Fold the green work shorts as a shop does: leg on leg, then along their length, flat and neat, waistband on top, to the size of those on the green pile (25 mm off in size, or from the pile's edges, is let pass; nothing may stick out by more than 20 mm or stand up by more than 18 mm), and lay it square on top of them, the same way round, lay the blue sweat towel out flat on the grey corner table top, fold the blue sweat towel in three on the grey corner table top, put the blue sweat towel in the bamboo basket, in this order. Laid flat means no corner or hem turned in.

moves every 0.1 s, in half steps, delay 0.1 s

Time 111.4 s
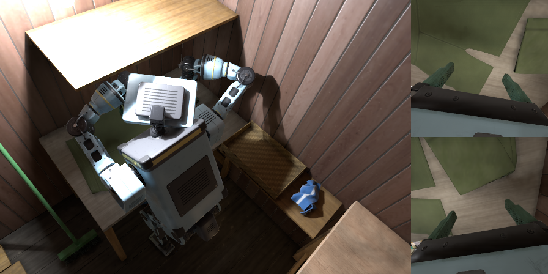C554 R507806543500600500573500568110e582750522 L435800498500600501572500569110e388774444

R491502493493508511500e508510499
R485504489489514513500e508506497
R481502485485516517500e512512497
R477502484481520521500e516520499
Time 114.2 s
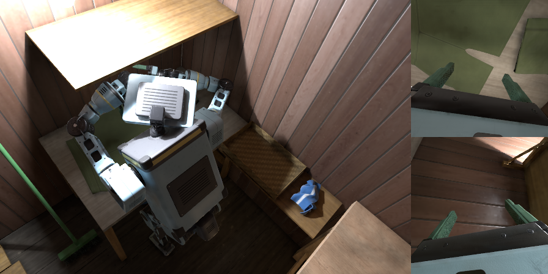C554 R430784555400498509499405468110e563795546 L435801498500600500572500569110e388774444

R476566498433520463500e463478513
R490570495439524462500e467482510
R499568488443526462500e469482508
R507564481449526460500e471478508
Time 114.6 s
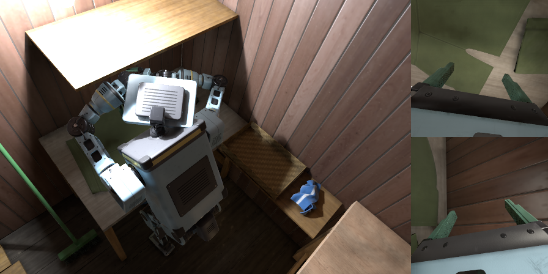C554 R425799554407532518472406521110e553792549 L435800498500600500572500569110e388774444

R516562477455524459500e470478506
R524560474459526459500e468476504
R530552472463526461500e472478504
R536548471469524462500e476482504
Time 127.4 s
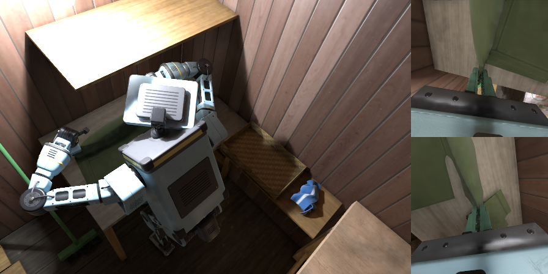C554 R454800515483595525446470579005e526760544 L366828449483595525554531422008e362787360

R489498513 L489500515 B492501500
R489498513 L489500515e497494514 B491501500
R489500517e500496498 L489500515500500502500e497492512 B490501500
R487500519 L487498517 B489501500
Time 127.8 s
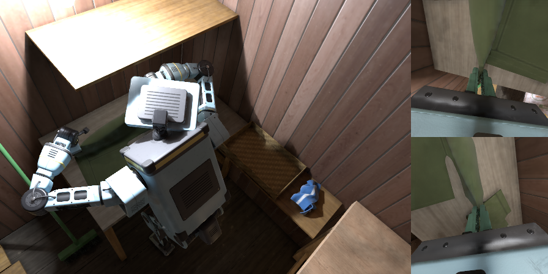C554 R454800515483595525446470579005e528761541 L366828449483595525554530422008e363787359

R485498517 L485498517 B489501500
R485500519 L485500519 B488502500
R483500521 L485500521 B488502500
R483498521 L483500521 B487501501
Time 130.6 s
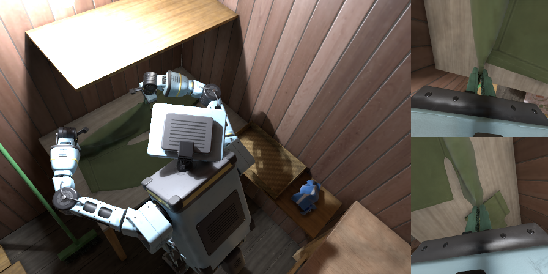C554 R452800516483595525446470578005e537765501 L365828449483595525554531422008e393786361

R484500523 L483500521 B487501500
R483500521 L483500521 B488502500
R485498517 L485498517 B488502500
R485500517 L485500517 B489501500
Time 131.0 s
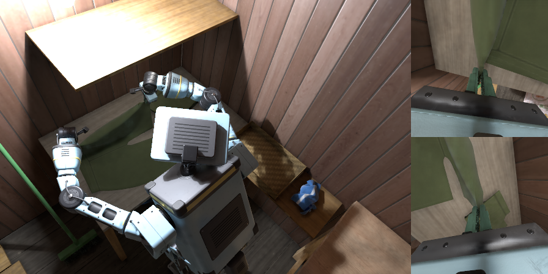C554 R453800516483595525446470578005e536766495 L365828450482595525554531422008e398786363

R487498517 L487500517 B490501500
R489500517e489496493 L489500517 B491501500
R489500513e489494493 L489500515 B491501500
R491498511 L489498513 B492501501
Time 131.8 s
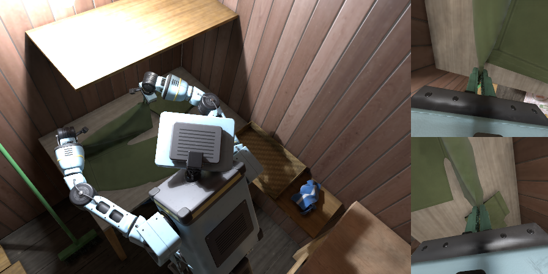C554 R452800516483595525446470578005e535766486 L364828449482595525554531422008e408785367

R496500504 L496500506 B496501500
R496500504
L498500500 B499500500
R498500502 L498500502
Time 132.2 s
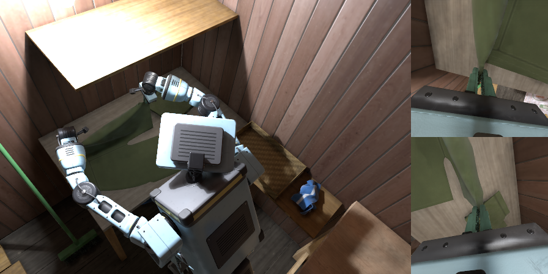C554 R452800516483595525446469578005e534766484 L365828449482595525554531422008e410785367

hold
hold
hold
hold
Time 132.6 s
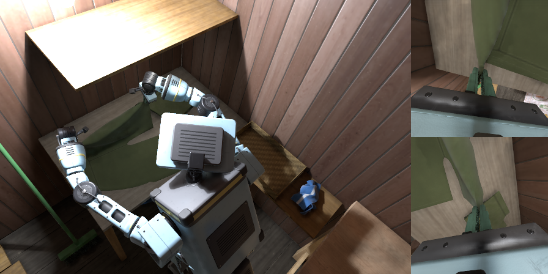C554 R452800516483595525446469578005e534766484 L364828450482595525554531422008e410785368

hold
hold
hold
hold
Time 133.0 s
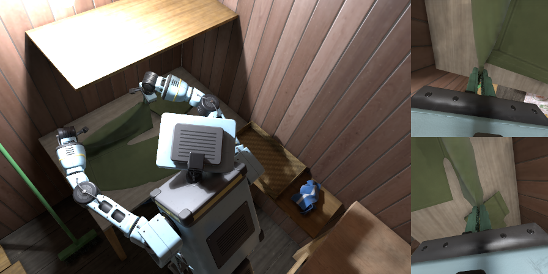C554 R452800516483595525446469578005e534766484 L364828449482595525554531422008e410785368

hold
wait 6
R504500496 L502500498
R509500487 L506498494502500502500
R517498479502500502500 L509498487504500502500
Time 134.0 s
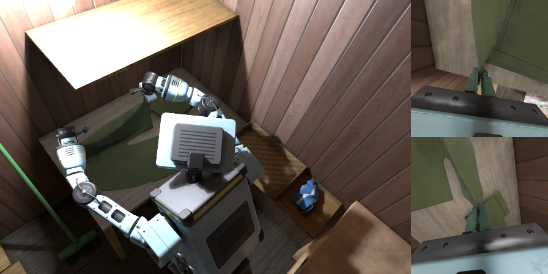C554 R453800515483595525446469578005e535766484 L365828449482595525554531422008e410785368

R524498468504500502500 L511498483504500502500
R531500462504500502500 L515496479506500504500
R535500457502500504500 L518496477506500506500
R535498453502500504500 L520498474508500505500
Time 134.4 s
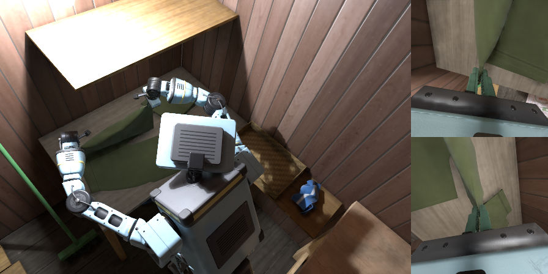C554 R458800508481594528446466577005e542766488 L368827445479593529553536423008e406786359

R535500453504500502500e541492511 L520498474508500503500
R535502453504500502500e535488508 L518500473508500503500
R535506453502500502500 L520502472506500504500
R533514458502500502500 L520506474506500506500
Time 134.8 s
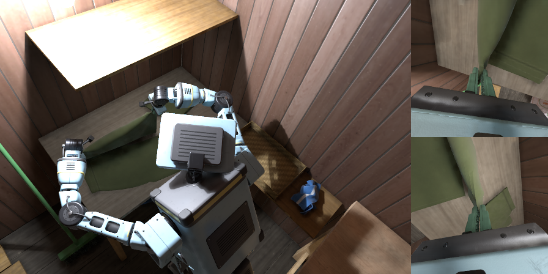C554 R465801497478593531447462576005e551765491 L372827439476590535552543426008e402788347

R531522460 L518510477508500505500
R527532462 L514516477506500504500
R523538464502500500500 L514518477506500504500
R524542468 L515522479506500504500
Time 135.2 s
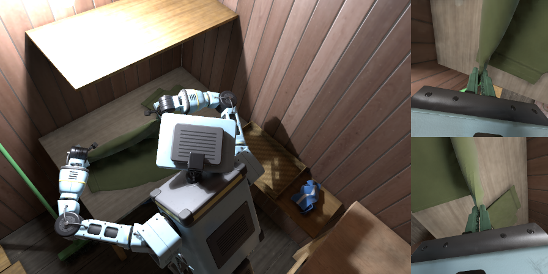C554 R472806489477592532448461576005e557766493 L376830434472587540550549428008e400790337

R522544468 L513522479506500504500
R522544470502500502500 L513524481506500504500e500508466
R520546470 L513524481506500504500e500506468
R520544470 L513524481504500504500
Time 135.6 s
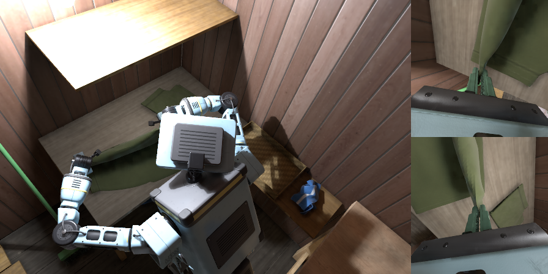C554 R477816482476591534448459575005e560770494 L379835430469584544548554431008e399793329

R522546470 L513524481504500504500
R522544470502500502500e504508502 L511520483506500506500
R522542468e502508502 L513522483506502504500
R524540468 L513522481506500504500
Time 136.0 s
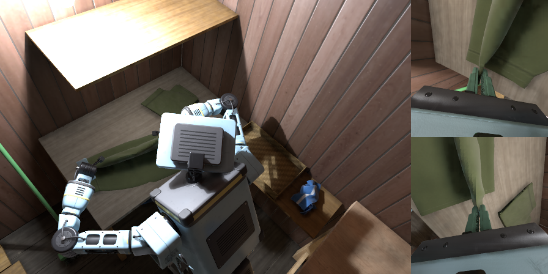C554 R481826475476591535448458574005e561774495 L382840426467581548546558433008e399796323

R524542468502500500500 L513522481506500504500
R524542468 L513524481504500504500
R524540466502500502500 L511520481504500504500
R524542466 L513522483506500504500
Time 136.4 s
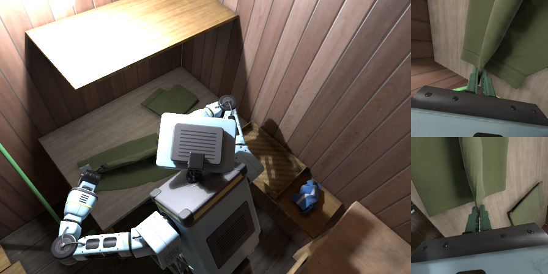C554 R486835468475590536449456574005e560778496 L384845422464578551545562436008e400798317

R524542468 L513522483506500504500
R522542468502500500500 L513522483504500504500
R522542468 L511520483504500504500
R522542468502500502500e482520497 L509522483506500504500
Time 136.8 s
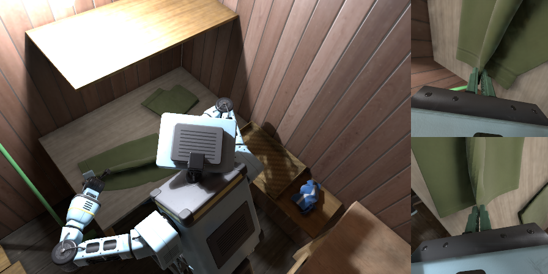C554 R491845460474589537449455573005e558783496 L387850418462575554542566438008e401800312

R524542468 L511522485506500504500
R520538472502500500500 L509522485504500504500
R518532477 L509518489504500502500
R513522483 L505512492
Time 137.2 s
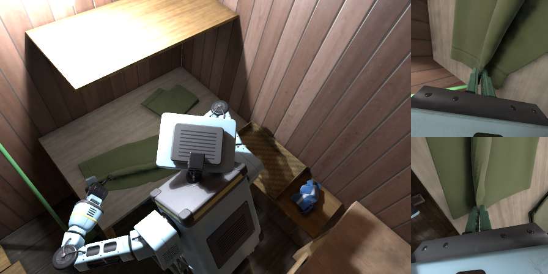C554 R496853454474589538449454573005e554788495 L389854415460572557541570441008e403803308

R507514489 L504508494502500502500
hold
hold
hold
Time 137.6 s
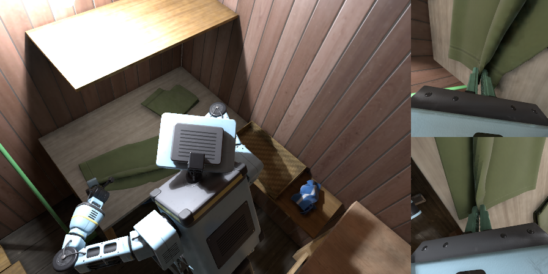C554 R497856452474589538449454573005e552791495 L390856414460570559540571442008e403804306

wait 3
R502500498 L500500498
R504500498500502502515 L502500496500500500510
R504500496500502502511 L504500494
R504500496502500500516 L504500496500500500510
R504500496 L504500496
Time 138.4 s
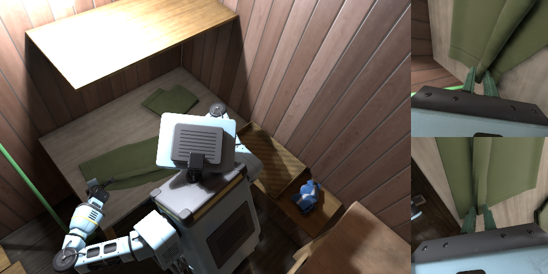C554 R498856451473588538450453573016e552792495 L390856413460570559540571442018e403804305

R504498494 L504498496
R505494490496500498500 L507494491
R509488487492500495500 L511488485
R511482483489500493500 L513480479
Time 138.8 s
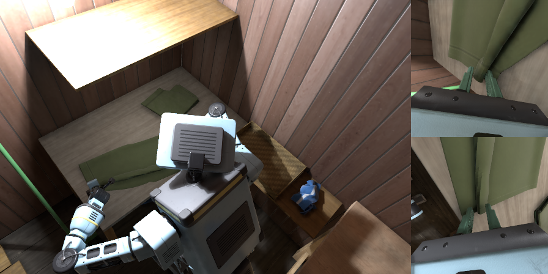C554 R499855450474589538449454573027e551791495 L391855412460570559540571442028e404803304

R513474479487500491500 L516474475
R515462481483500487500 L518466473
R513452485481500487500 L520458472
R507448489481500487500e518462501 L518452475
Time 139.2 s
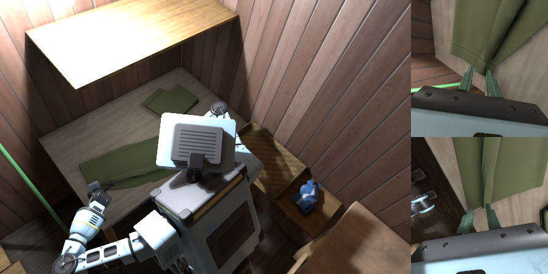C554 R501849446481594529447465577027e553788495 L395849406460570559540571442028e405801299

R504448494483500487500 L515454479
R502458498487500491500 L509464487
R500474500491500493500 L505476492
R498488502496500496500 L502486498
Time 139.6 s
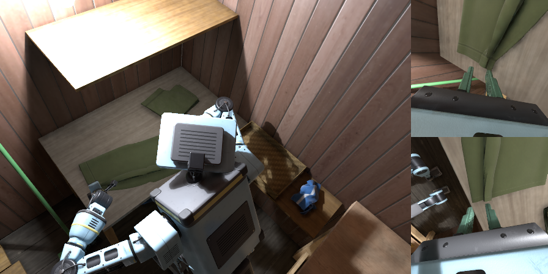C554 R503839444489598517444480581027e557781495 L398840402460570559540571442028e407797294

L500496500
R500500500
hold
R500500500500500500503 L500500500498500500503
R496500502500498500500 L500500502498498498500
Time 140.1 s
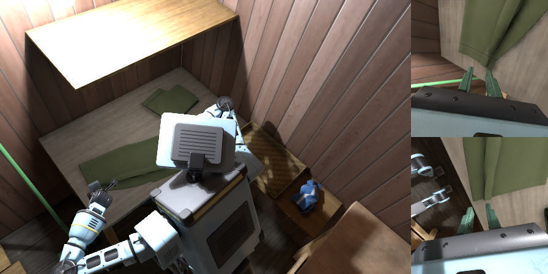C554 R503837444490598515444482581027e557780496 L398838401460570559540571442028e407796293

R492500503500494500508 L498500506500494496506
R486500505498488498500 L499502510499488492500
R478500506498482498509 L499502514497484488508
R473500508498478496500 L499502520495478486500
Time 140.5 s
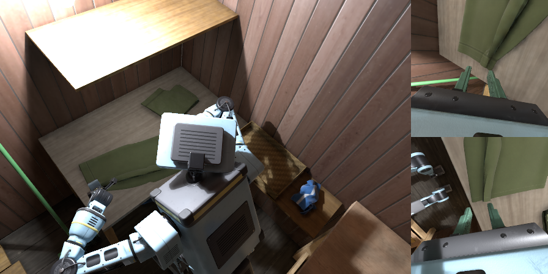C554 R501837445490599513440483578036e557780495 L398838403459572556545569444037e405796296

R471502508498474496507 L498502522495474484508e482500553
R469502508500474496500 L498502522497474482500e486498551
R471502508500474496508 L499504520497474482507e487496547
R471502508498472498500 L499504520495474482500e490502551
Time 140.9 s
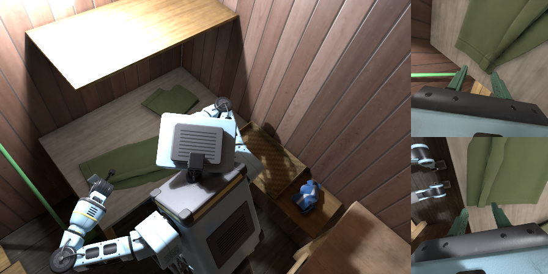C554 R494837447491599510426487566052e554781495 L398839407460579546563561451053e402797307

R473504508498472498507 L499504520495474482507e491504549
R473504510498474496500 L501504520497474482500e493498543
R473506508498474496507 L501506518497474482507e495500542
R472506506500472496500 L501506518495474482500
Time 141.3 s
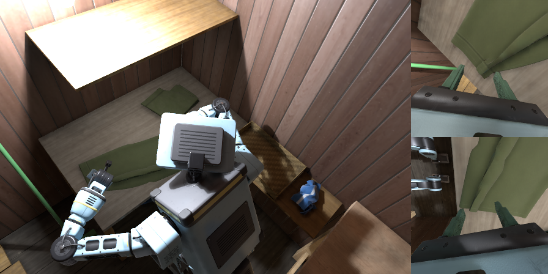C554 R488838449492599507413490549067e551783494 L398840412463586536579550464067e400797317

R474506506500472496506e484496495 L501506518495474482506
R476506506498474498500 L501504518497474482500
R476506508498474498506 L501504518497474482506
R476508508498472496500 L501506518495474482500
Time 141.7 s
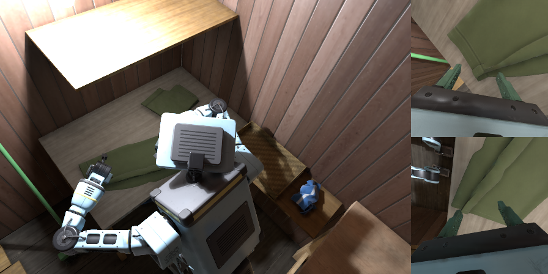C554 R482839450494600504405493530080e548783493 L398841416469591526591537480080e400797326

R476508506500474496505 L503506516495474482506
R478510506500474496500 L503506516497474482500
R478512506498472496506 L503508516497474482505
R478512506498474496500 L503508516497474482500
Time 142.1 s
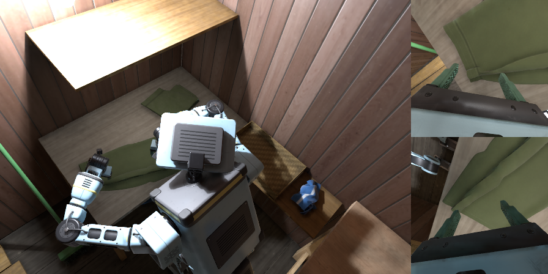C554 R477841452497600502401497510091e544785492 L399842419478596517597523498092e400798334

R480510505498474498505 L503508514495474482506
R480514503498474498500 L503512514495476482500
R480522503500474498504 L505516516493476484504
R480534503500476500500 L503528514491476487500
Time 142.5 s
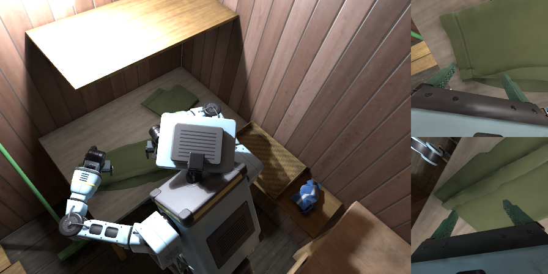C554 R473844453499600500401499489102e540787491 L400844423489599511598509517103e401800340

R482544505500480500503e488516495 L503540512491480489500
R486546505500486500500 L503544508491484491500e508514522
R488540503500488502500 L502538506493488492503e505508518
R492530501500492502500 L500526506496492494500e505508512
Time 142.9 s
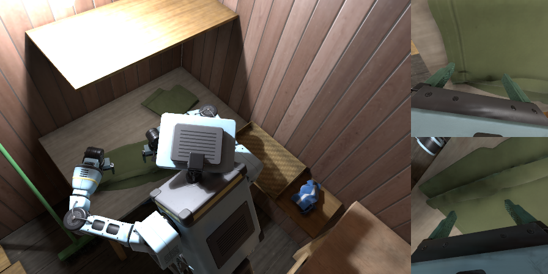C554 R469853454501600500404501474109e537791489 L400852425497600502595502532107e403803347

R496518500500496500500 L502518504498494496500
R498506500 L500506502
R500504500500498500500
hold
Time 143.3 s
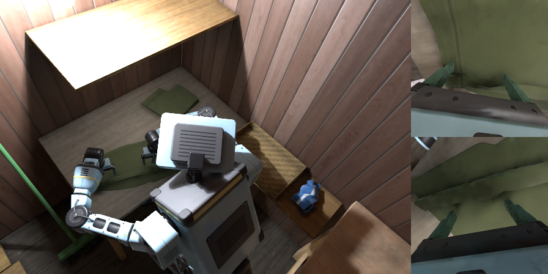C554 R468858454500600500405500469109e536793489 L401857426500600500593500536110e403805349

hold
L500502500
R500502498 L500506500
R500506498 L502510498
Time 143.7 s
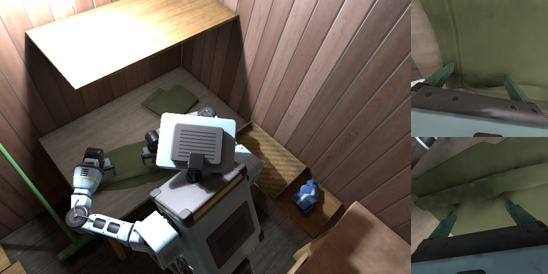C554 R468858454500600500405500469109e536794489 L400857426500600500593500536110e403805349

R502508496 L502512496
R503508490 L503510490
R507506481 L507506485
R508502477 L509502481
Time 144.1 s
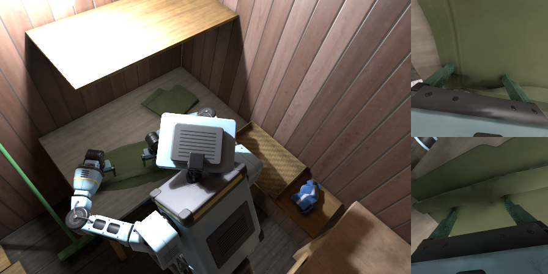C554 R468859452500600500405500469109e536794489 L401859424500600500593500536110e403806348

R508500475 L509500479
R508500473 L510500477
R508500473 L510502477
R510500473 L510502475
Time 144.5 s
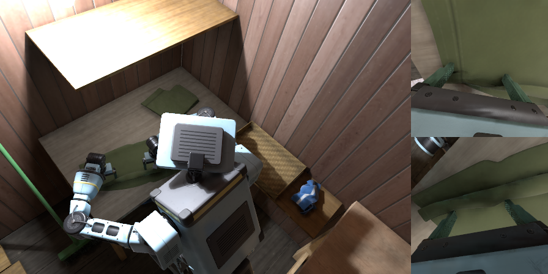C554 R470860447500600500405500469109e535795488 L403859420500600501593500536110e402806343

R510500473 L510500475
R508500473 L510500475
R508500473 L510500475
R510500473 L510500475
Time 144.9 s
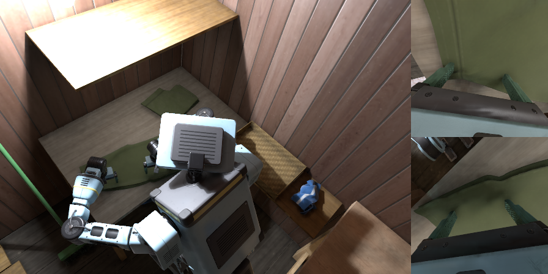C554 R472860441500600500405500469109e534795487 L406859415500600501593500536110e402807338

R510500473 L510500475
R508500473 L510500475
R508500473 L510500475
R510498471 L512500473
